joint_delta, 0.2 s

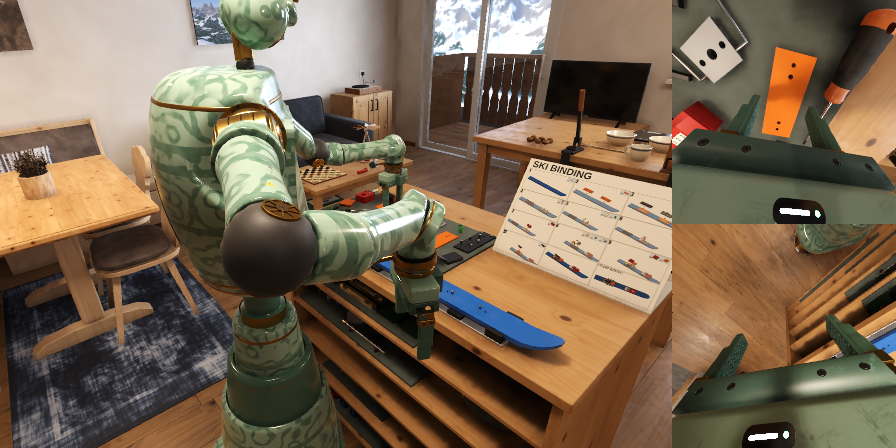R joints 11 88 -29 134 100 -90 73, 282 -371 175, 1 0 -100, -1 100 0, 110. L joints 35 34 -12 60 72 -111 -27, 485 464 46, 0 -1 -100, 83 56 -1, 63. Torso joints 439. Base. Camera 88 -904 653, 12 89 -44, 99 -15 -4

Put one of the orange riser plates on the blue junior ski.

R500500500500500500500500 L500499499498497504499500 B500500500
